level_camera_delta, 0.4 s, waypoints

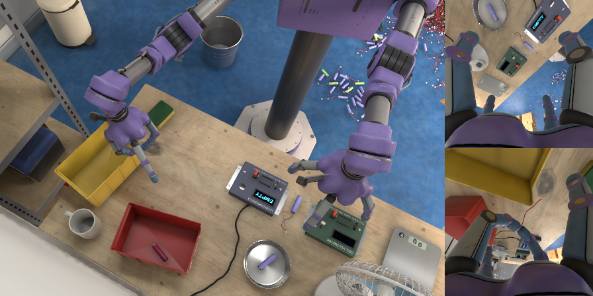R -198 1100 471, 23 96 -17, 88 -13 45, 0, tips 0 -9 163, 122 0 175, 0 9 162, -121 0 175. L 325 936 290, 0 100 0, -82 0 57, 195, tips 0 110 179, 110 0 179, 0 -110 179, -110 0 179. Camera 1261, 5 91 40, 100 -5 0

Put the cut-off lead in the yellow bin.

R417473483507539483501t500503498i500500500m501495496r500500500 L500500500500500500500
